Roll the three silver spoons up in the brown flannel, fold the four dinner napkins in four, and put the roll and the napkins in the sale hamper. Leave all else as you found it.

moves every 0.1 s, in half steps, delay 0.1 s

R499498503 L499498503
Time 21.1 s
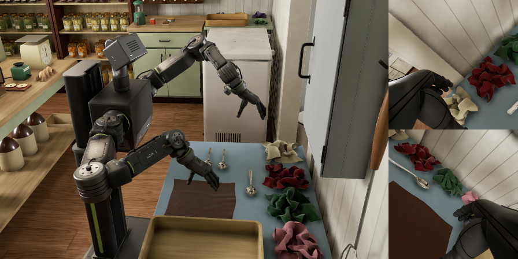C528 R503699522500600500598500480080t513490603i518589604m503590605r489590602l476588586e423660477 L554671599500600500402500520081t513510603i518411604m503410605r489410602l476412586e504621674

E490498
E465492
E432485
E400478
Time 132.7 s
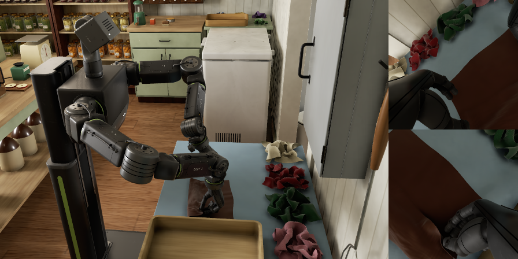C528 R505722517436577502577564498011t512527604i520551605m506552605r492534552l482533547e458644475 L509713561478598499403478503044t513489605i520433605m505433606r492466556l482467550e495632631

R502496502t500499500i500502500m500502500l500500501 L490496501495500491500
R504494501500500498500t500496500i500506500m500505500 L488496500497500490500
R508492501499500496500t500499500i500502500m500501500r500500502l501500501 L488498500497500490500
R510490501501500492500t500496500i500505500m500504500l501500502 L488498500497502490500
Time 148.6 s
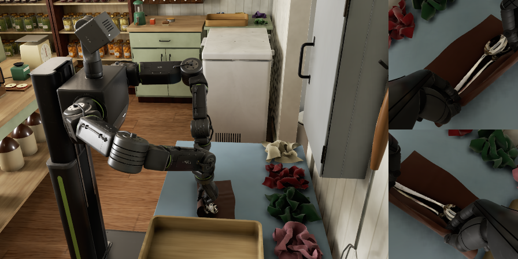C528 R501715521450585516586551500000t513535604i520545605m505544604r491536547l481535542e452632468 L500716558449586491414449503000t513462602i519452605m505454604r491464547l482465543e495634631

R468500504502500466500e444522461 L470500502498502466500e500512500
R466502502501500464500e441534463 L468502502499502464500e501516494
R464506501501500462500t501511496i499494498m500496498e439538464 L466506500499504462500e500512484
R464510501501500462500e442540469 L464510501497504460500e501508476
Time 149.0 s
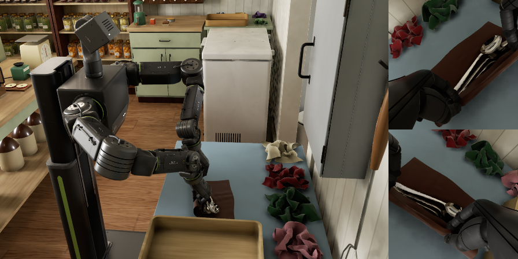C528 R497715521466592517594535501000t513535604i520545605m505544605r491536547l481535542e444633463 L496716558465593491406465504000t513462602i519452605m505454604r491464547l482465543e495634632

R464514503501500462500e444538473 L464512503497504460500e500498466
R466514502501500464500t500510496 L466514502497504464500
R472512504500500468500 L472514502498504470500
R478510503501500476500 L478512501497502476500
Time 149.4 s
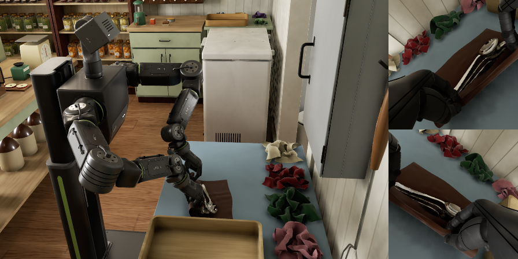C528 R492718521485597517599515501000t513535604i520545605m506544605r491536547l481535542e435639458 L492718558485598490401485506000t513462602i519452605m505454604r491464547l482465543e495635627

R484506502500500484500 L486506502498502484500
hold
hold
L496500503
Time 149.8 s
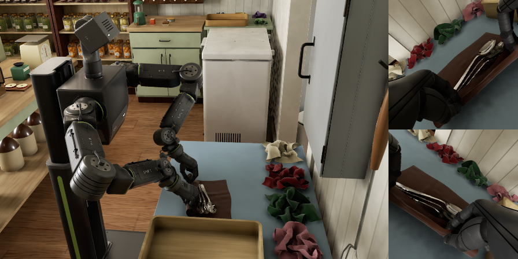C528 R490719521496598517600504501000t513535604i520544605m506544604r491536547l481535542e430642457 L490719558495599490400496508000t513462602i519452605m505454604r491464547l482465543e494637624

hold
hold
R494504501499498494500 L494502501499500496500
R490506501498498488500e494504499 L490504501501500490500e497502480
R484510502495498480500e483518496 L484510502502500486500e496502466
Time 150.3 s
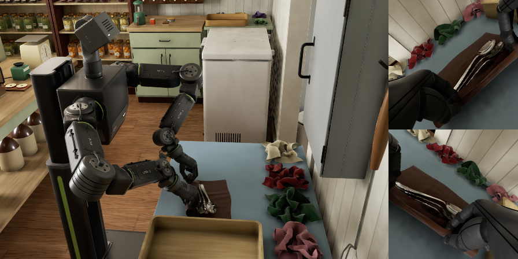C528 R490719521496598517600503501000t513535604i520544605m506544604r491536547l481535542e430643456 L489720558496599490400497508000t513462602i519452605m505454604r491464547l482465543e494637623

R480512503495500476500e488516498 L480512503504500483500e492500457
R478514503495500476500e477528495 L478512501504502483500e489492449
R478512503497500478500e484520498 L480510501504502485500e487482445
R480508503497500480500t500506497i499497498m499499499r500500501l501500501e479522497 L484508502502502488500t501491496i499508497m500506497r500500501l500500501e489480447
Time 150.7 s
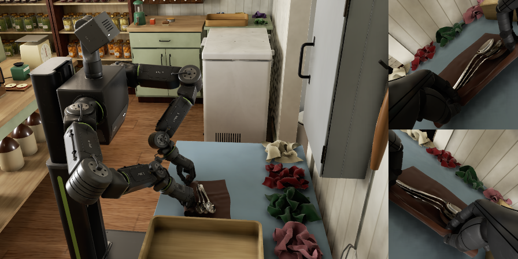C528 R488721521507599515600493501000t513535604i520544605m506544604r491536547l481535542e428645456 L487721558503600491400504508000t513462602i519452605m505454604r491464547l482465543e493637618

R484506504498500484500t500501499i500500499m499501500r500498505l501499503e484518498 L486506504503502492500t500502501i500501500m500499500r500501505l501501505e487482461
R486504504496500488500t499492500i500507500m500508501r500499505l501498506 L488506504t499511502i501496500m500495501l500501504e492486473
R488504504497500490500t499495500i500504500m500504501r500498507l500499504 L490504503t499511502i500497500r500501507l501502505e493490479
R488502504497500492500t499490501i500509501m500509501 L490504501502502498500t499514502i500492501m500492501r500501504l500501503e493494481
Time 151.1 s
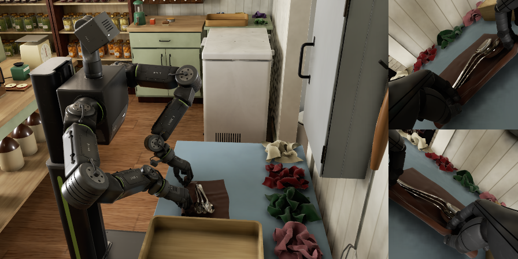C528 R485722521516598514599484501000t513534604i520546605m505546605r491535551l482534545e425648456 L485723558509599492401509509000t513465603i520452605m505452604r491465551l482466546e492634611

R488502502497500492500t500496500i500503500m500503500l500500501 L490504501t500505501i500497501m500497501e494498483
R488502502t500493500i500507500m500507500l500500501 L488502502t500507500i500493500m500493500r500500501l500500501e494494483
R488500502496502497500t500498500i500501500m500502500 L486502502t500501500i500499500m500498500e494494483
R484500502t500494500i500506500m500506500l500500501 L484500500502502500500t500505500i500495500m500495500e494494483
